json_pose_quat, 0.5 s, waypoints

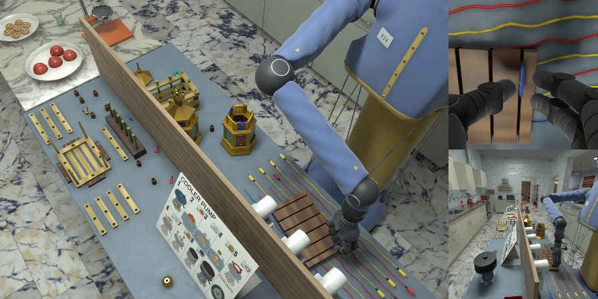R 575 344 885, 0 6 -100, 9 99 6, 17, tips 0 -21 176, 15 19 178, -15 19 178. Base. Camera 1185 537 2202, -30 -47 -83, -85 53 0
{"arm": {"position": [0.575, 0.344, 0.885], "rotation": [0.003, -0.043, -0.999, -0.030], "gripper": 0.017, "thumb": [0.000, -0.021, 0.176], "index": [0.015, 0.019, 0.178], "middle": [-0.015, 0.019, 0.178]}, "base": [0.000, 0.000, 0.000]}

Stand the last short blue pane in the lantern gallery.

{"arm": {"position": [0.575, 0.345, 0.861], "rotation": [0.002, -0.043, -0.999, -0.030]}}
